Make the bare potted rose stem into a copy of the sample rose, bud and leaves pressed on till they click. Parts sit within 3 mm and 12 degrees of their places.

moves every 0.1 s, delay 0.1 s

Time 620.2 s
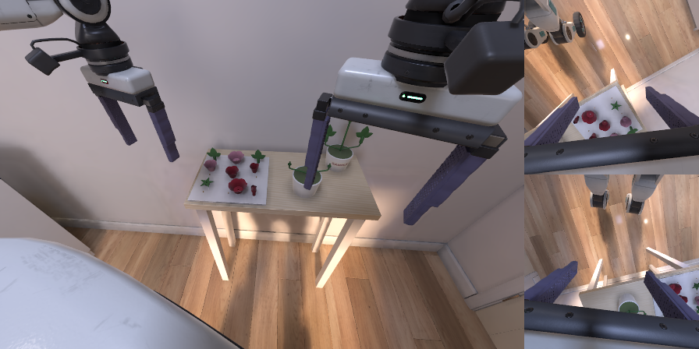C544 R534559297500600500411500545128e594507255 L435572344500600500411500545128e383508289

hold
B501500495
B504500482
B509500465
L502500501 B513499451
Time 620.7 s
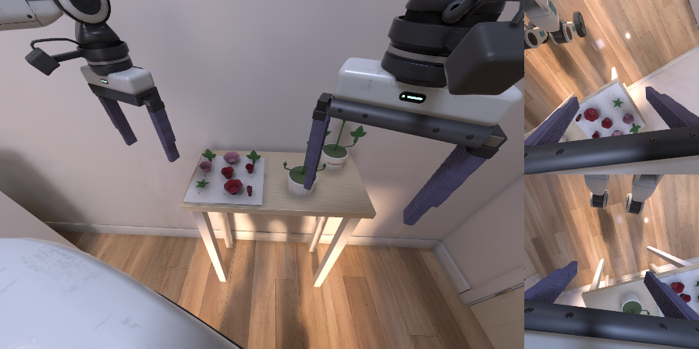C544 R534559297500600500411500545128e594507256 L435572344500600500411500545128e382508288

R502501501 B515499441
B515499436
R501500499 L501500500 B515499436
B514499442
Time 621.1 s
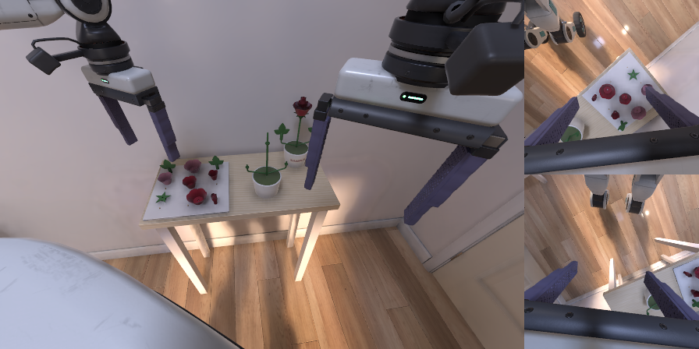C544 R534559297500600500411500545128e593507256 L435572344500600500411500545128e381507286

L500500500 B512500453
R499499500 B508500467
L498500499 B504500484
R498499499 L498500499
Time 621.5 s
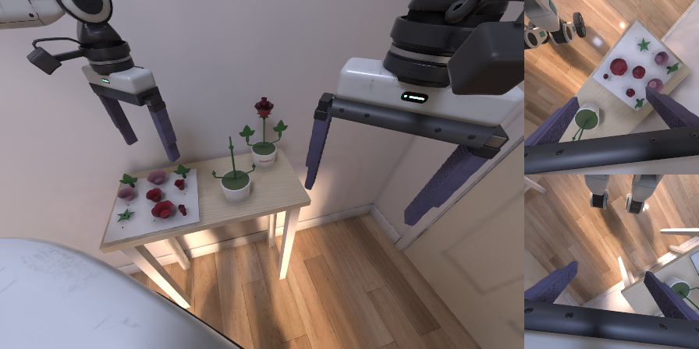C544 R534559297500600500411500545128e594507255 L435572344500600500411500545128e383507289

hold
hold
hold
L491512499500497500490
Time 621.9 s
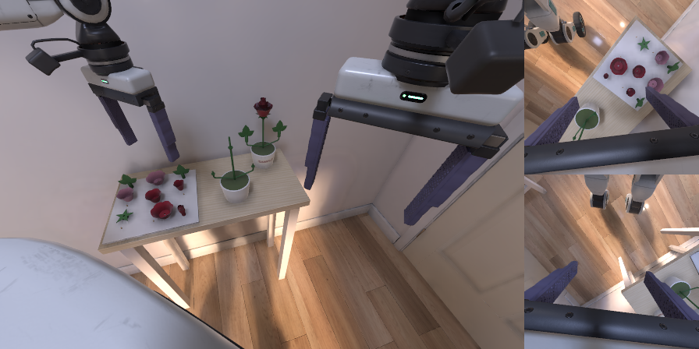C544 R534559297500600500411500545128e594507255 L435572344500600500411500545128e383508290

L481525497500494500477
L477531496500493500500
L478532496500493500464e486523488
L477534496500493500500e492498483
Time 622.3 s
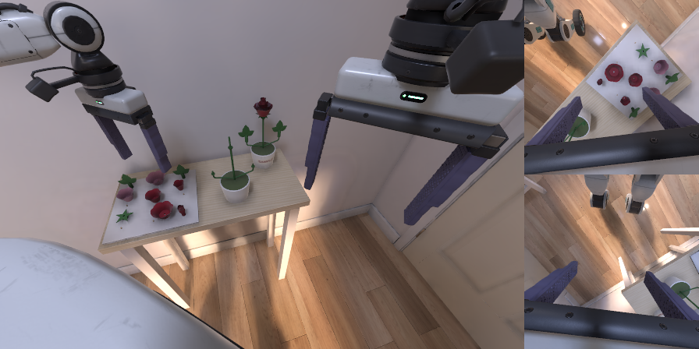C544 R534559297500600500411500545128e594507255 L427583343501600500407501537105e378519287

L473536495500492501485e496485482
L471539495500491501500
L471539495500491500487
L471539495500492500500
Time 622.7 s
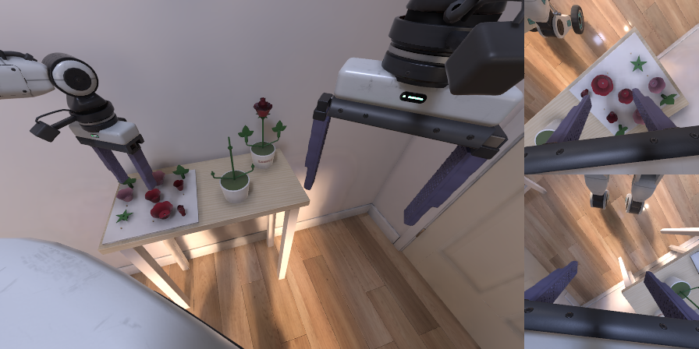C544 R534559297500600500411500545128e594507255 L417597341500600500404500527079e375516280

L472538495500492501493
L470537495500492501500
L469536495500494500500
L471530495500497500500
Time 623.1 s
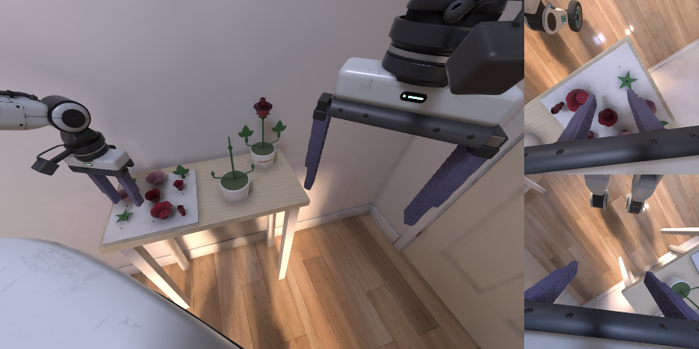C544 R534559297500600500411500545128e594507255 L402616338500600499401500513059e375514278

L475522496
L483513498501499501500
L493505499
hold
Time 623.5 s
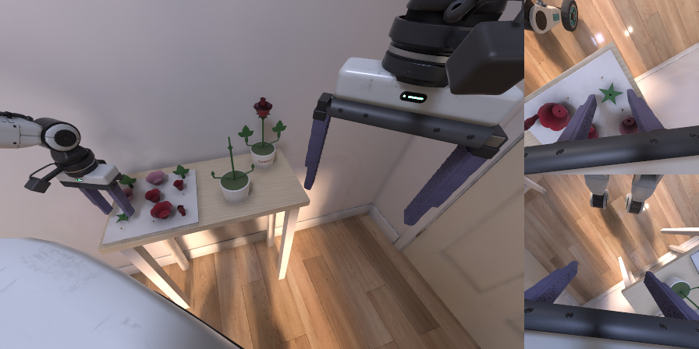C544 R534559297500600500411500545128e594507255 L393625337500600500401500511059e375515278

hold
L501501500
L501507501500501500500
L501512501
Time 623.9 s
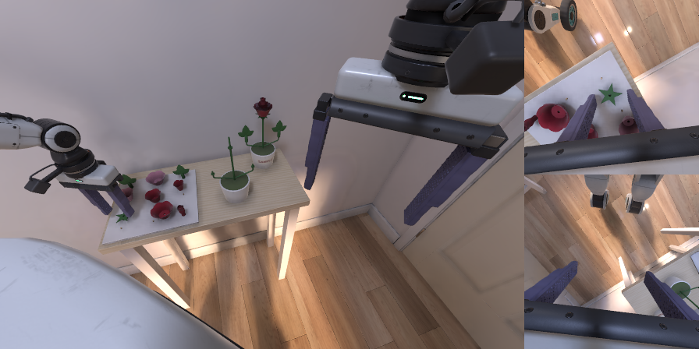C544 R534559297500600500411500545128e594507255 L393625337500600500401500511059e374515278

L500512500
L499510500
hold
L500501500
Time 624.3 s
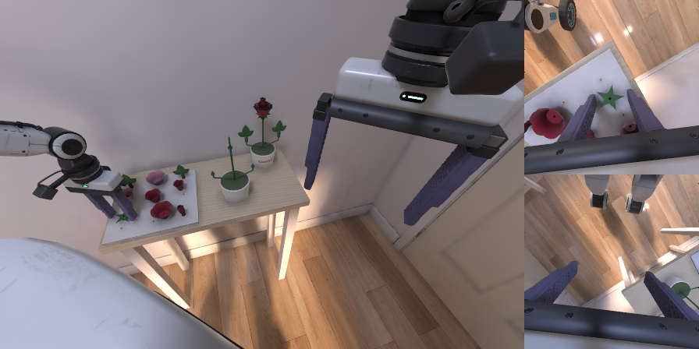C544 R534559297500600500411500545128e594507255 L393630337500600500401500512059e374517280

L500500500500500500481
hold
hold
hold
hold
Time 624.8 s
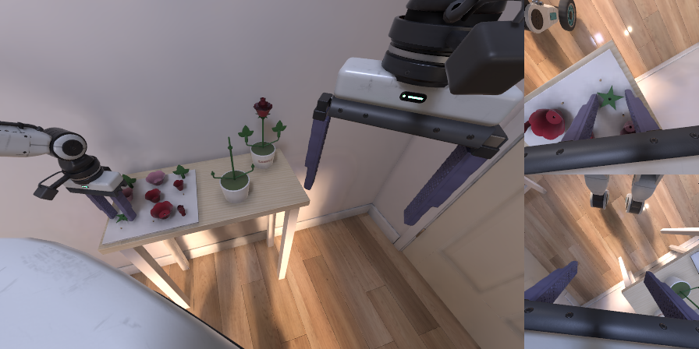C544 R534559297500600500411500545128e594507255 L393630337500600500401500512045e374518280

hold
hold
hold
L500486500500500500504
L501472500500501500500
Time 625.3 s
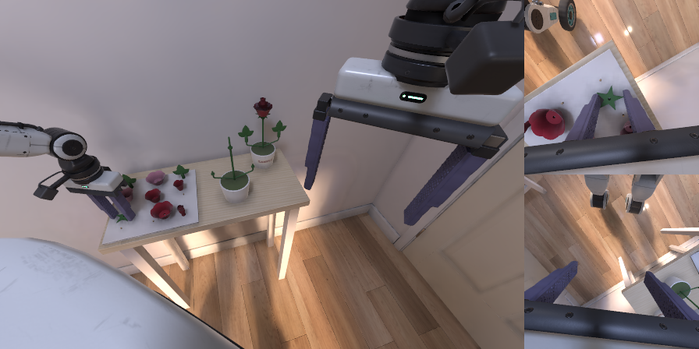C544 R534559297500600500411500545128e594507255 L394630337500600500401500512045e374518280

L502460500500502500500
L506454502500503500500
L517455505499503500500
L530462509499504499500
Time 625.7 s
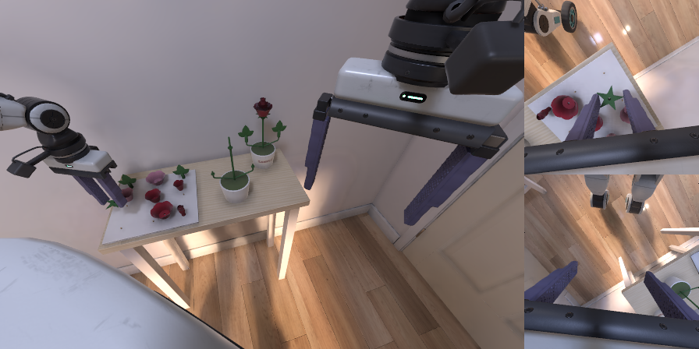C544 R534559297500600500411500545128e594507255 L395611338499600501401499515045e375510274

L538469512499504499500
L543473513499504500500
L545475514500504500500e503520525
L543476513500504499500e503533529
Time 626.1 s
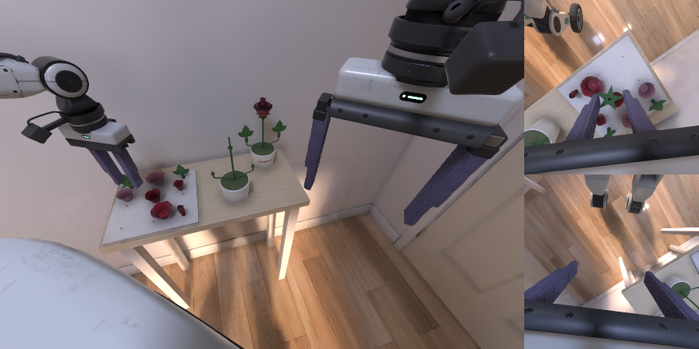C544 R534559297500600500411500545128e594507255 L413597343499600500402499521045e375513279

L533481510500503499500e502538525
L521487507e505526520
L516490506500501500500e507504514
L517490506
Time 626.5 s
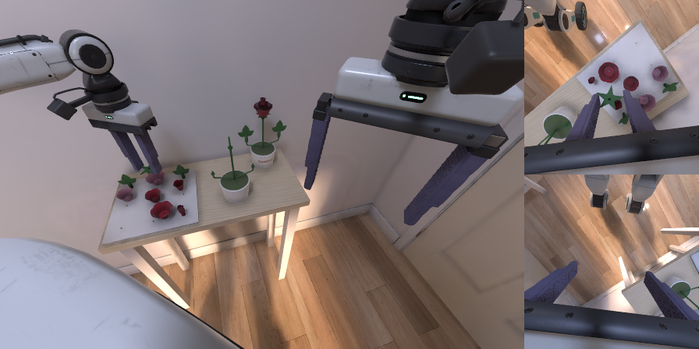C544 R534559297500600500411500545128e594507255 L425589347500600500403500525045e377526289

L520489506500502499500
L528483509501503499500
L538477513501503499500
L544474514500504499500
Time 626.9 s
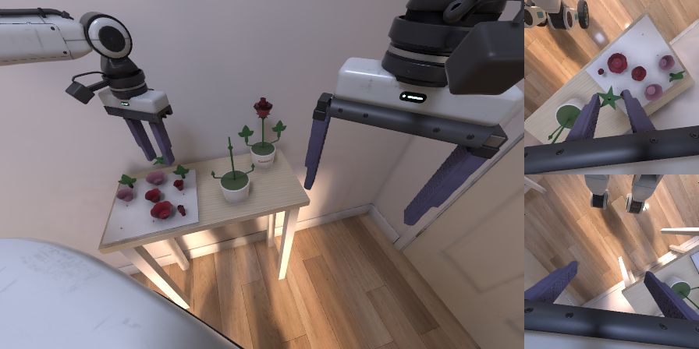C544 R534559297500600500411500545128e594507255 L436583351499600500404499528045e384513294

L545474514500504499500
L545476514500504499500
L546480515501503499500
L548487515501502499500
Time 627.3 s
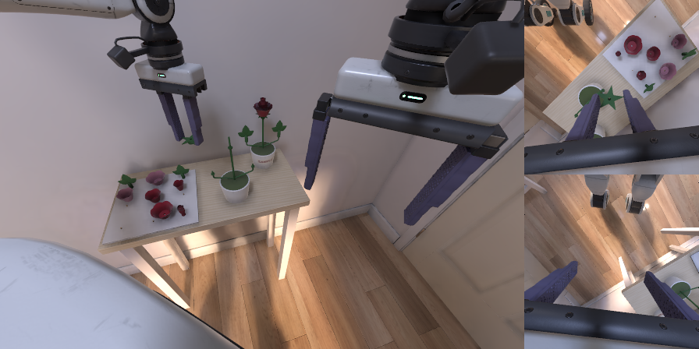C544 R534559297500600500411500545128e594507255 L456572357499600499406500534045e402498303

L548494515e539498521
L538501512e529505518
L525507508e518507513
L513505504e508506507
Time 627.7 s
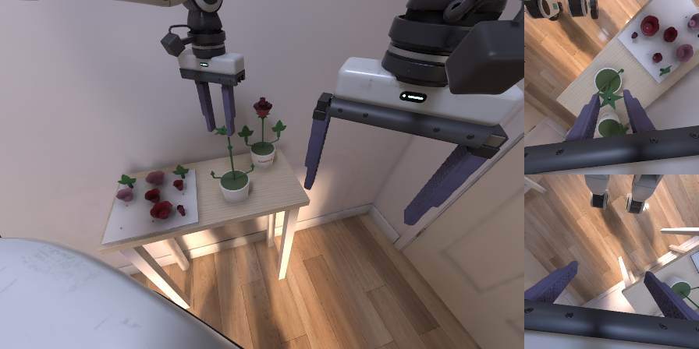C544 R534559297500600500411500545128e594507255 L474571362500600500406500535045e418495311

hold
hold
hold
hold
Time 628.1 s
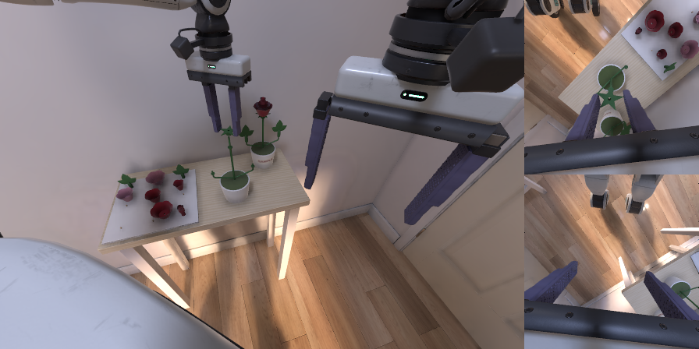C544 R534559297500600500411500545128e594507255 L477571363500600500406500535045e421496313

hold
hold
L499500500
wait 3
L499502501
L499504501
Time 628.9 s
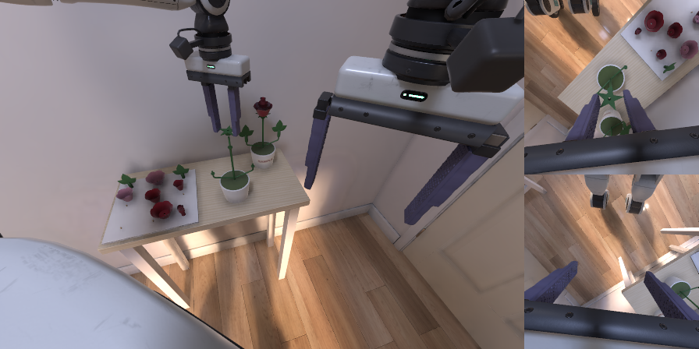C544 R534559297500600500411500545128e594507255 L476571363500600500406500535045e420496313

L500507500
L500508500
L500511500
L500515500
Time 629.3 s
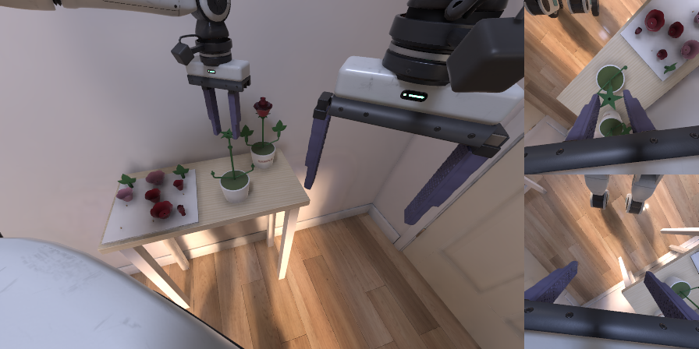C544 R534559297500600500411500545128e594507255 L476574363500600500406500535045e420497314

L500517500
L500516500
L500510500
hold
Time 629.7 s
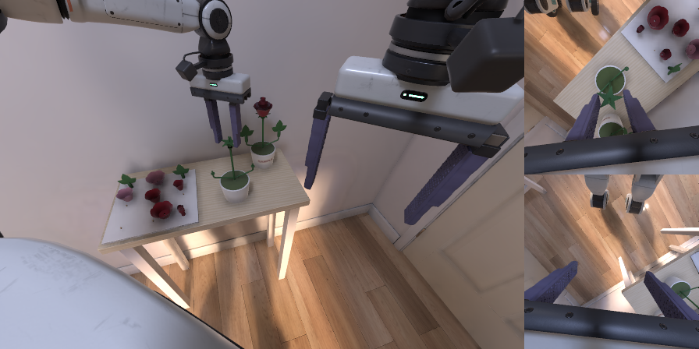C544 R534559297500600500411500545128e594507255 L476581363500600500406500535045e420499315

hold
L500500500
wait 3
L501500500
hold
hold
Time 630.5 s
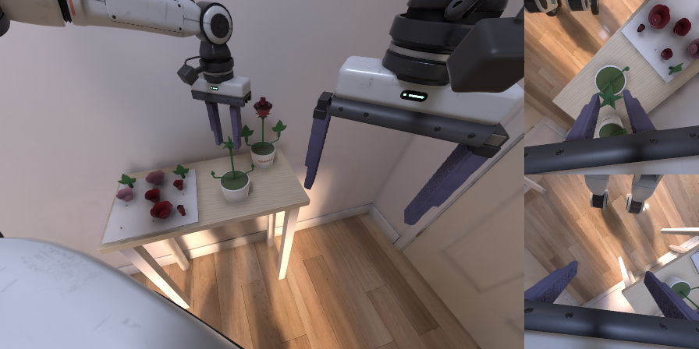C544 R534559297500600500411500545128e594507255 L476582363500600500406500535045e420500315

L500500500500500500510
hold
hold
hold
L500499500
